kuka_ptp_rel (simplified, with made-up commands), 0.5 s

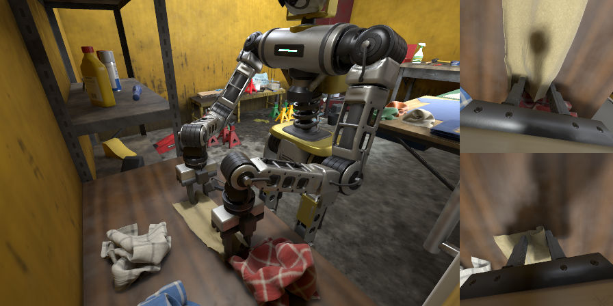R joints 36 1 -50 77 27 -100 -43, 435 -1 833, 2 0 -100, -100 -2 -2, 37. L joints 17 9 -10 95 12 -109 103, 431 214 833, 2 0 -100, -100 -3 -2, 44. Torso joints 484. Base. Camera 628 517 1269, -46 -76 -46, -85 52 -2

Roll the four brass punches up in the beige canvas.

R: PTP_REL {A1 0.11, A2 -0.02, A3 0.25, A4 -0.10, A5 0.35, A6 -0.14, A7 -0.22}
R: GRIP(37.2)
L: PTP_REL {A1 -0.08, A2 0.00, A3 0.00, A4 -0.10, A5 -0.03, A6 0.17, A7 -0.02}
